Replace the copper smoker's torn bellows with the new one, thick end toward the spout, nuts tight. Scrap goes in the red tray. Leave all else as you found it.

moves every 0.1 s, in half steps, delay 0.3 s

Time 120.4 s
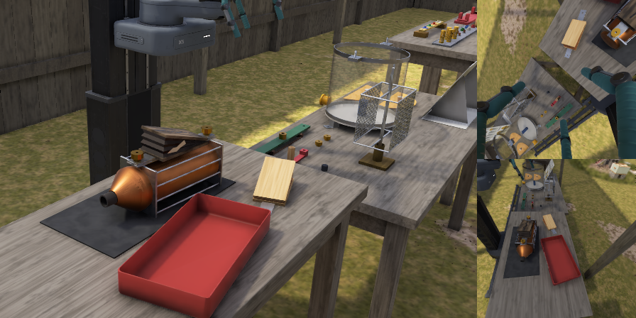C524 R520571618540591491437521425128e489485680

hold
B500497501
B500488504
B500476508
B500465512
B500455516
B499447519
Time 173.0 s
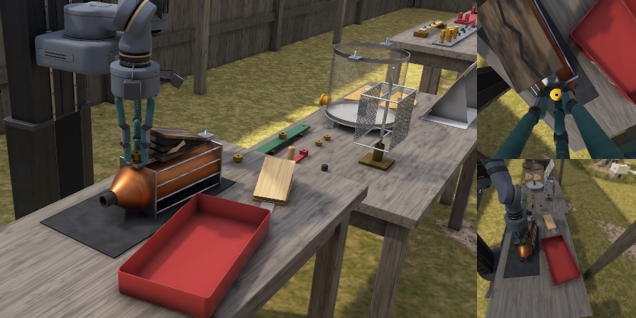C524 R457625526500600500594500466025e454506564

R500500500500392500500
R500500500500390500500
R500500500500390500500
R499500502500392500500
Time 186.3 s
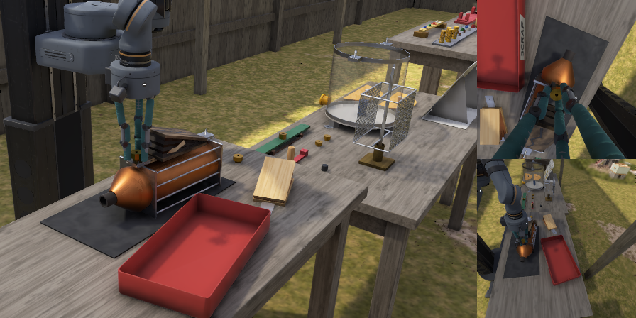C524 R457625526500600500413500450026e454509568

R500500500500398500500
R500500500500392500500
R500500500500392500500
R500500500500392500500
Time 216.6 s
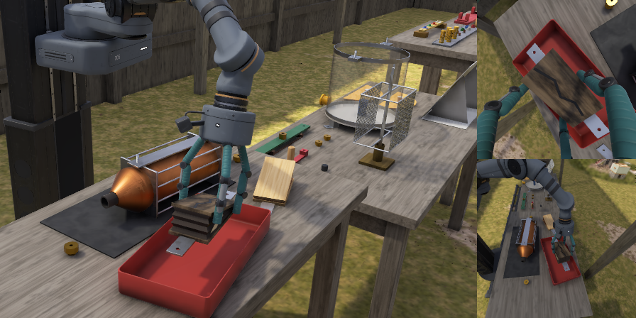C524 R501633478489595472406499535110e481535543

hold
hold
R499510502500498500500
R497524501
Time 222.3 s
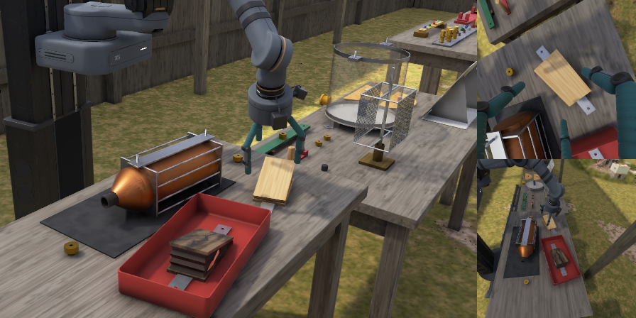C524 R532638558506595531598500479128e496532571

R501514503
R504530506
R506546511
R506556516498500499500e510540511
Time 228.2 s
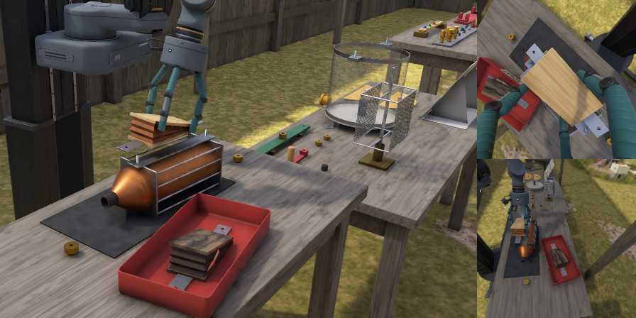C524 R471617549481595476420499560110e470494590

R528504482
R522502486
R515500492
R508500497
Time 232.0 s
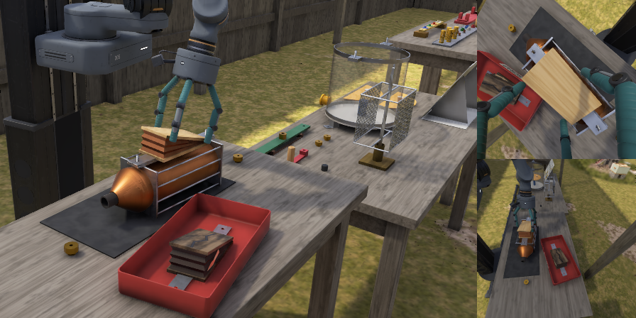C524 R479621545481595476421499561126e477500584

R507470508
R504486502
R500496500
hold
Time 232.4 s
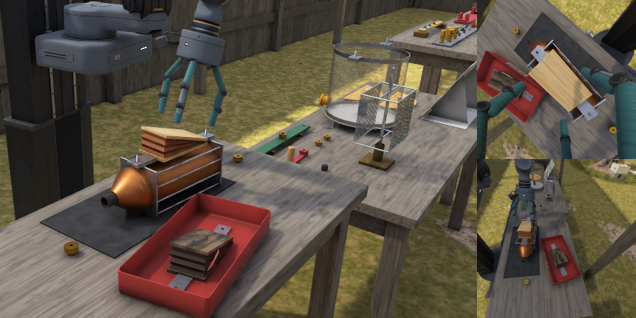C524 R481612548481595476420499561126e473494591

R500500500
R500500500500500500460
R497490496501502498460
R494478490501504498460
R481472471502504496460
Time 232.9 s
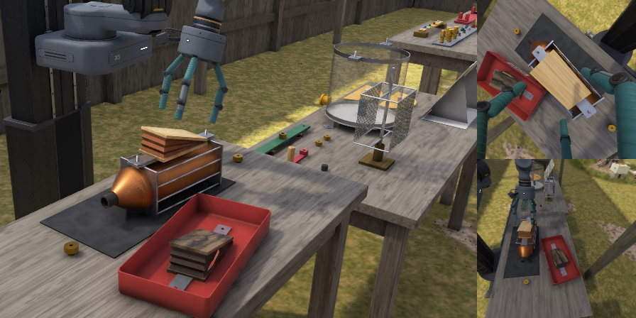C524 R481610548481595476421499561126e472493592

R468474452503506495460
R455480432506508492460
R444488421506508492460
R441494415506508492460
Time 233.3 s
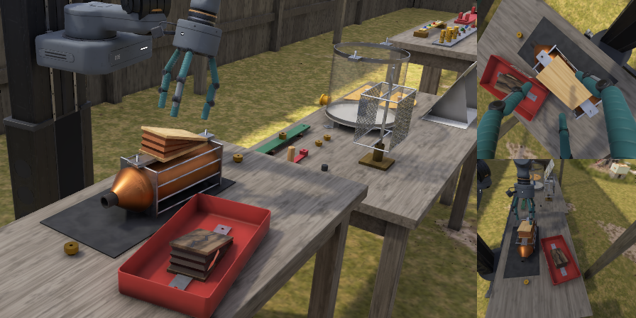C524 R478606544482596477422500563100e468491592

R442498417508508493466
R442500417508508493500
R442502417506508492500
R442500417506506492500
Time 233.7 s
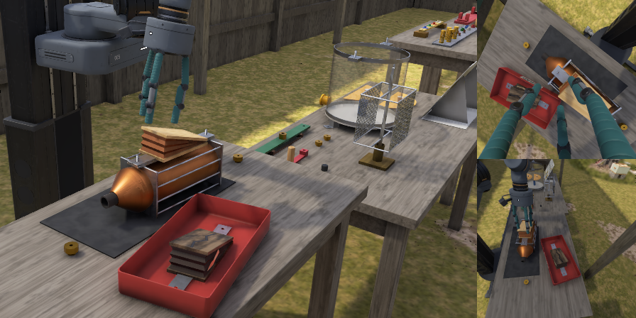C524 R465603526487598484427501568063e459491580

R442500417506506492500
R443502415506508492500
R443504415506506492500
R443514420506506492500
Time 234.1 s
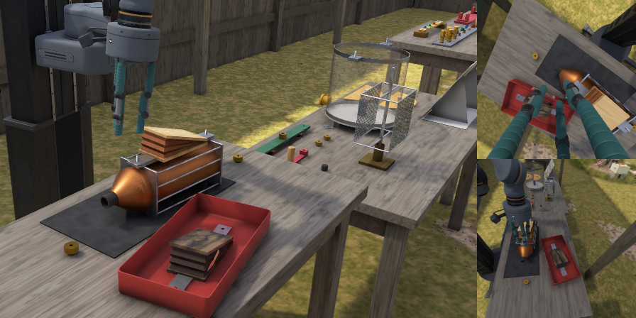C524 R452603508492599490431501572043e449494563

R445528423506508492500
R455550435505508494500
R465570448504506495500
R478588467501506498500
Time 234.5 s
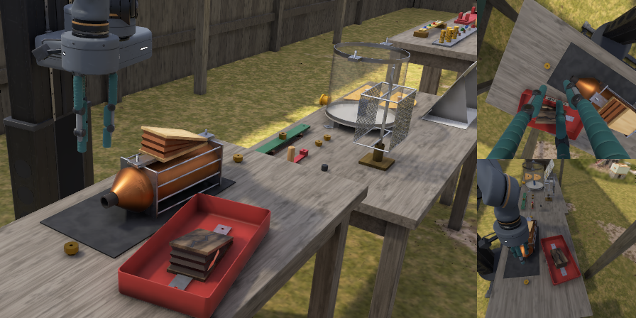C524 R439606490497600497435501576043e438501546

R490598484498504499500
R498598495498504499500
R501594498
R502580501497502501500
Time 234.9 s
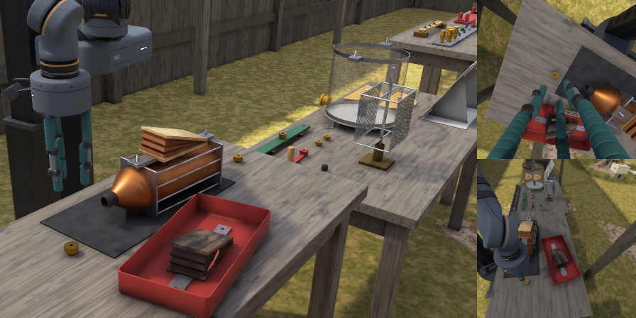C524 R432622480500600501439499579043e431514530

R502566501497502501500
R502544501
R502528501
R502514501
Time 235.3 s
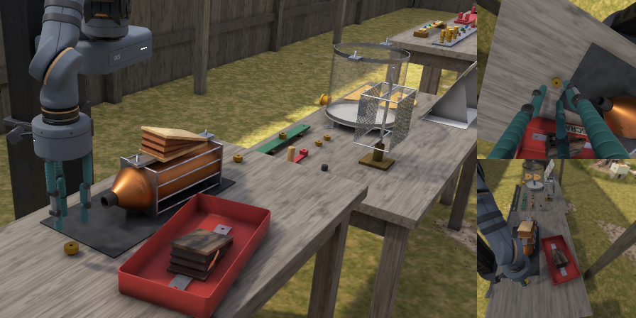C524 R432641480500600501440499580043e431526523

hold
hold
hold
hold
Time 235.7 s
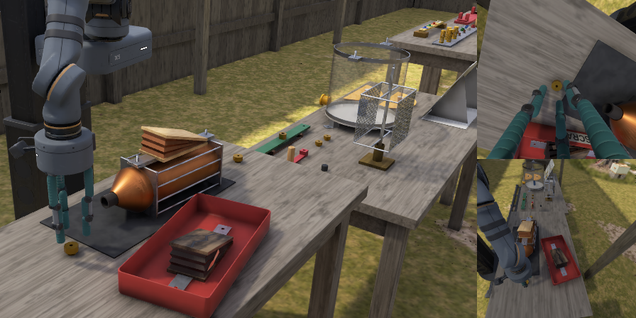C524 R432647480500600500440500580043e432531521

R498514499
R497528501500502500500
R497538501
R498538499
R500530500
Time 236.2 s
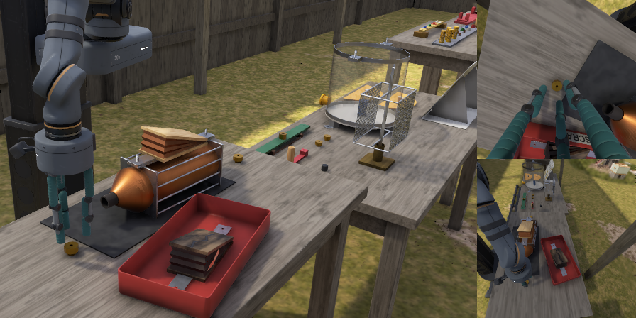C524 R432648480500600500440500580043e432532521

R500518500
R500508500
hold
hold
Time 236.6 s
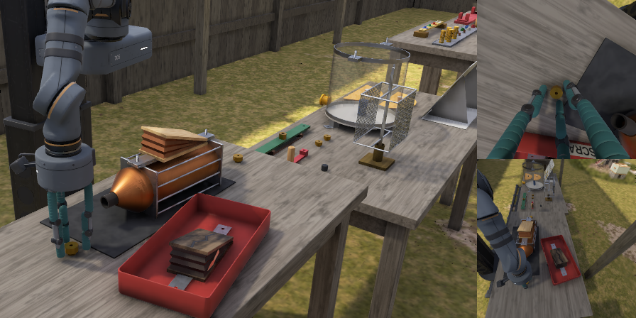C524 R432656480500600500441500581043e431537519

R500500500499500502476
hold
hold
hold
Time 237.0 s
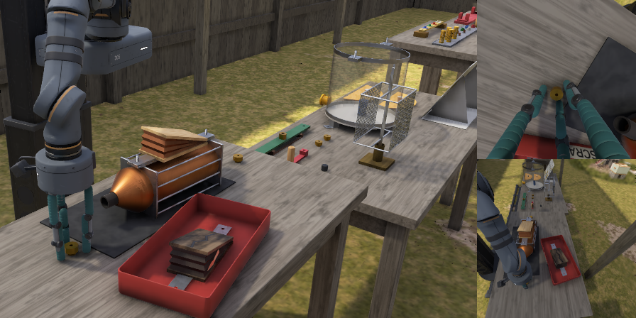C524 R432657480500600500441500581043e431538519

hold
hold
hold
hold
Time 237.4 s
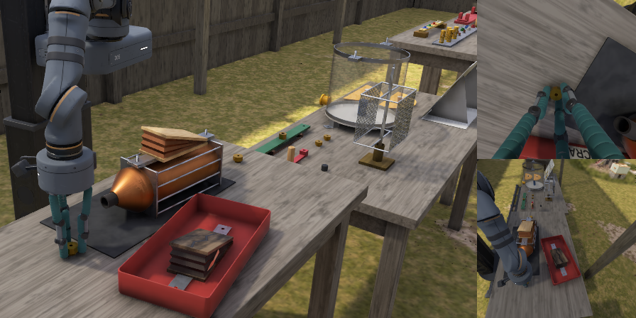C524 R432657480500600500441500581026e432538519

R500498500500500500490
R500484500
R500464500500498500500
R502438501500494500500
R502416501502492501500e505444527
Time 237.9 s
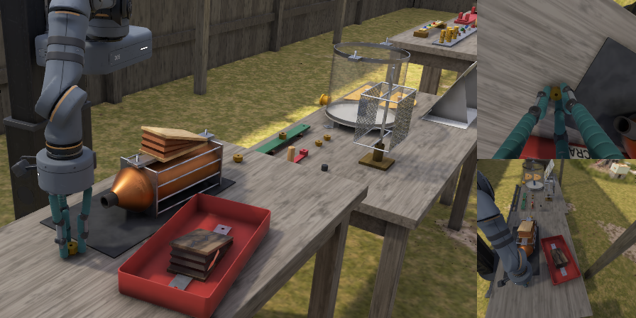C524 R432656480500600500441500581025e432538519

R502400501503492499500
R504394502503492499500
R505394509502490501500
R510396520502488501500
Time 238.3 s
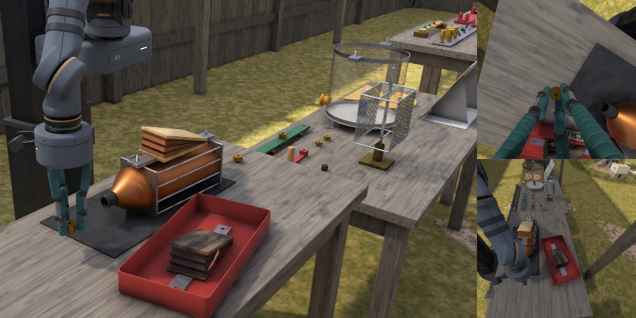C524 R432641480500600499438500578025e432529522

R524404538502486501500
R535418556502486501500
R545440574502484501500
R552462586502484501500
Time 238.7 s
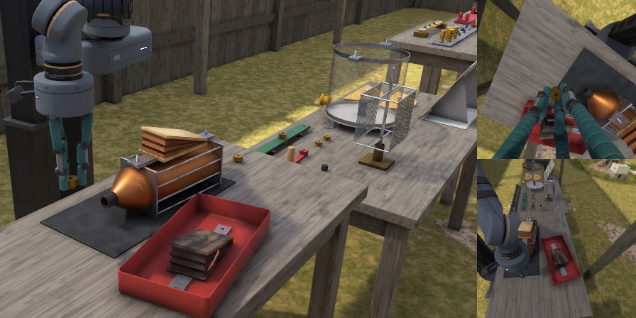C524 R434618483499600499432500573025e432513531

R554482592502486501500
R556494593503488499500
R553500589503488499500
R549502583502488501500
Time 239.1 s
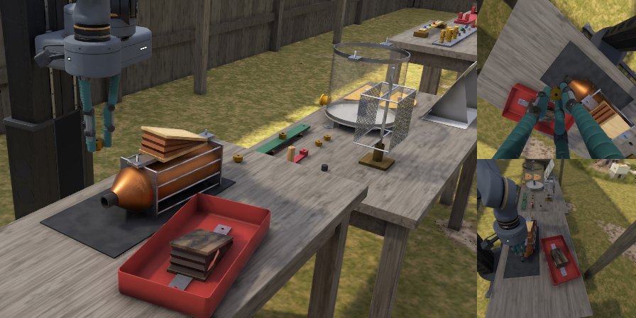C524 R444606499499600499424500565025e438500546

R540504570502490501500
R531508552502492501500
R519512531503496499500
R509514513
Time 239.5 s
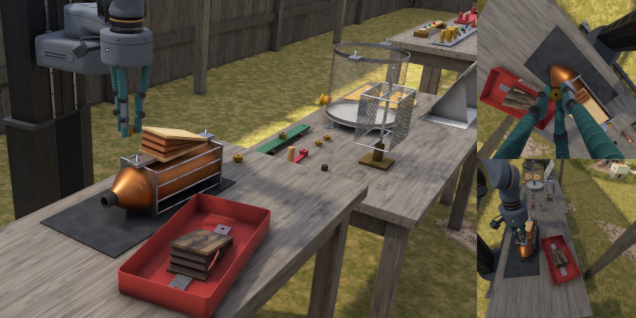C524 R455607518499600499418500557025e445494560

R502510505
hold
R500500500
hold
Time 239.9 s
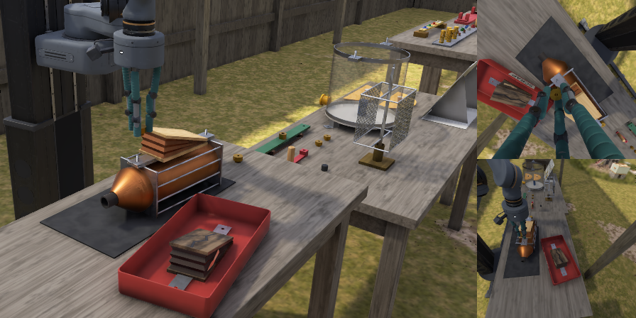C524 R459609524499600500417499555025e449493564

hold
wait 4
R497514501
R495530502
R495540502
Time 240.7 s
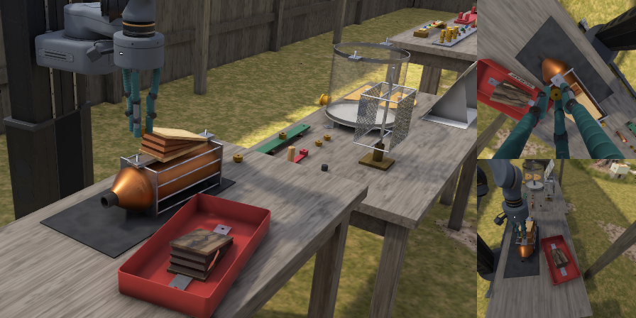C524 R459609524500600500417500555025e449493564

R495544502
R495536502
R496522500498498499500
R498510499
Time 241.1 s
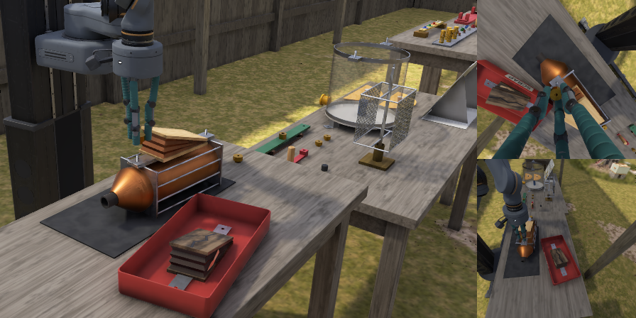C524 R458615525500600500417499555025e449495560

R499502502500500500500
hold
hold
R500500500
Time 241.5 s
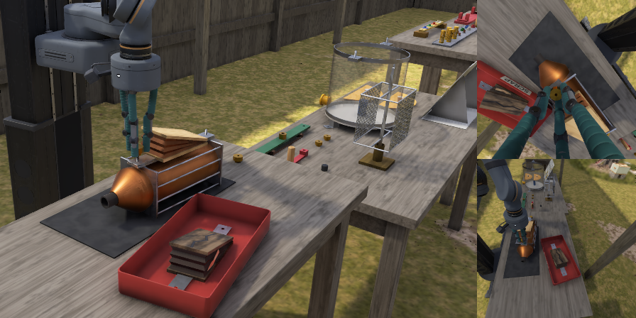C524 R457621525500600500416500555025e450498556

R500504500
R501508498
R500510500
R500508500
R500508500
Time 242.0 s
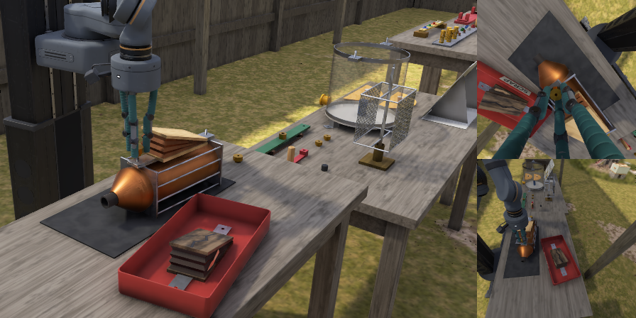C524 R457622525500600500416500555025e450498556

R500508500
R500510500
R500508500
R500500500
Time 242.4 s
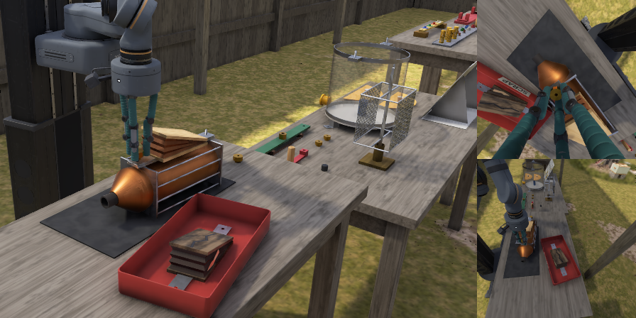C524 R458624525500600500416500555025e450499555

hold
hold
hold
hold
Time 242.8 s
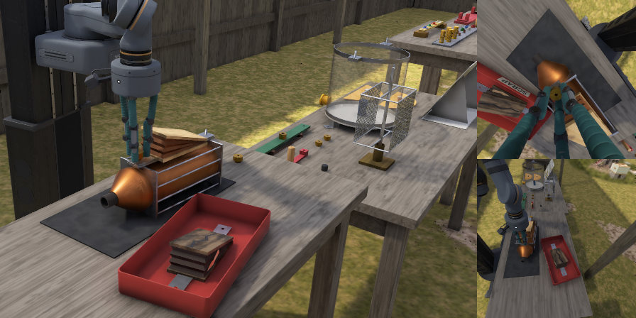C524 R458624525500600500416500555025e451499554

hold
R500500500500528500500
R500500500500558500500
R501500498500582500500
R501500498500600500500
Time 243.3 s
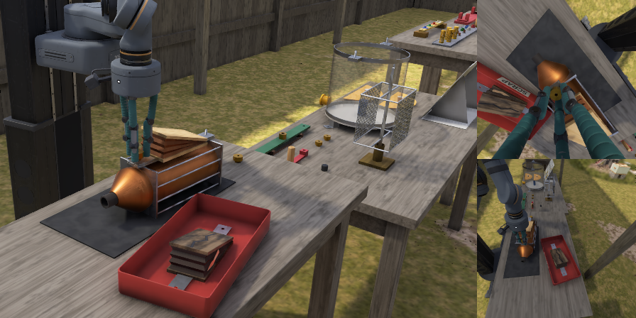C524 R458624525500600500418500557025e451499554

R501500498500608500500
R498500499500608500500
R498500499500608500500
R498500499500608500500
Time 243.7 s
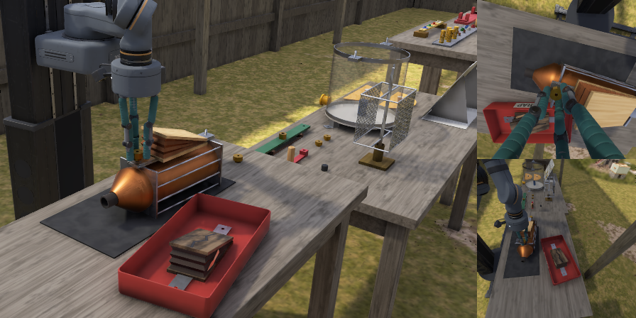C524 R458624525500600500471500596025e451500555

R500500500500610500500
R500500500502610501500
R500500500500608500500
R500500500500608500500
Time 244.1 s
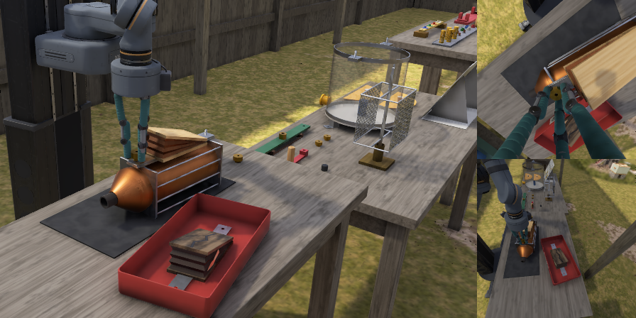C524 R458624525500600500551500586025e452501557

R500500500502608501500
R500500500500608500500
R500500500500608500500
R500500500500608500500
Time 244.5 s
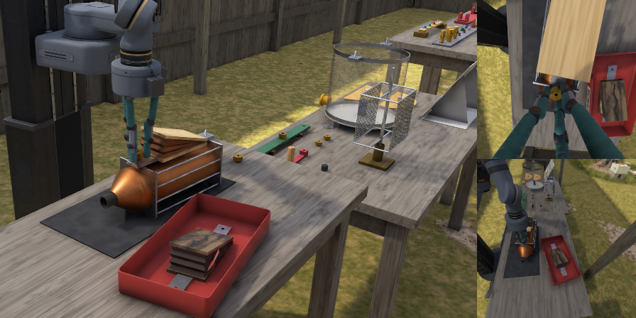C524 R458624525500600500598500520025e453502559

R500502500500610500500
R500502500500610500500
R502502501500608500500
R502502501500608500500
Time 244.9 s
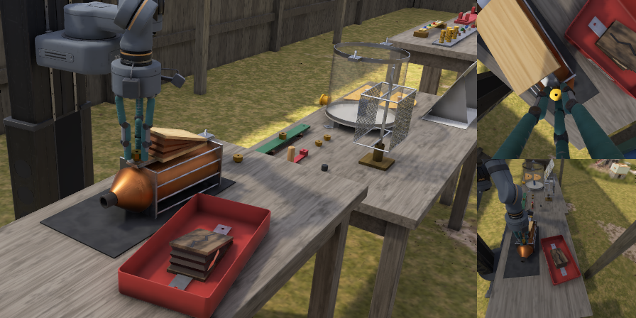C524 R457624525500600500581500441025e454503560

R502502501500610500500
R502502501500608500500
R502502501500608500500
R502502501500606500500
